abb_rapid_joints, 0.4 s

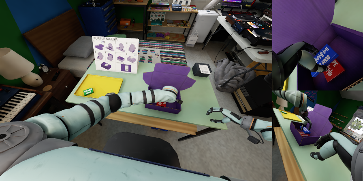R joints 66 100 -117 109 23 38 48, 334 -367 133, 3 47 -88, 83 48 29, 23, tips 13 21 104, 18 58 105, 4 57 105. L joints 55 -2 -63 70 40 -97 103, 465 -121 69, 0 1 -100, -100 3 0, 45, tips 13 -7 105, 18 -64 105, 3 -64 105. Torso joints 322. Base. Head 10 52. Camera 93 9 641, 56 11 -82, 17 -98 -1
T_ROB_R: MoveAbsJ [65.5,100.1,-116.7,108.8,22.8,37.9,47.7], vmax, fine, tool0;
T_ROB_R: g_MoveTo 23.0;
T_ROB_R: Set_thumb [12.8,21.5,104.2];
T_ROB_R: Set_index [17.8,57.5,105.1];
T_ROB_R: Set_middle [3.8,56.7,105.4];
T_ROB_L: MoveAbsJ [55.2,-1.8,-63.1,70.5,39.5,-97.3,103.5], vmax, fine, tool0;
T_ROB_L: g_MoveTo 44.6;
T_ROB_L: Set_thumb [13.3,-7.1,104.6];
T_ROB_L: Set_index [18.1,-64.3,105.4];
T_ROB_L: Set_middle [3.4,-64.3,105.2];
Set_torso [321.7];
Set_base [0.0,0.0,0.0];
Set_head [10.1,51.9];

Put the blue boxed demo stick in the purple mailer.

T_ROB_R: MoveAbsJ [65.6,100.2,-116.7,108.8,22.7,38.0,47.8], vmax, fine, tool0;
T_ROB_R: g_MoveTo 23.2;
T_ROB_R: Set_thumb [12.6,20.9,104.2];
T_ROB_R: Set_index [18.6,57.1,105.1];
T_ROB_R: Set_middle [3.8,56.9,105.4];
T_ROB_L: MoveAbsJ [57.6,-1.4,-71.4,64.8,39.6,-87.6,106.1], vmax, fine, tool0;
T_ROB_L: g_MoveTo 30.1;
T_ROB_L: Set_thumb [14.1,-27.9,102.5];
T_ROB_L: Set_index [17.7,-51.9,103.3];
T_ROB_L: Set_middle [3.5,-56.0,103.1];
